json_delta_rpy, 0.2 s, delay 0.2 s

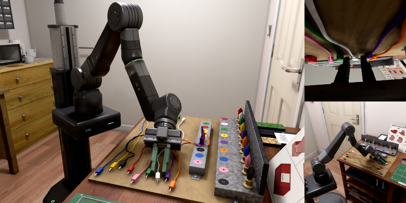R 718 -141 29, 49 -67 -56, 81 59 0, 21. Camera 1119 -547 407, -69 66 -30, 69 73 0

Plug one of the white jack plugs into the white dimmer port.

{"arm": {"position": {"x": 1.0, "y": -1.4, "z": -0.4}}}
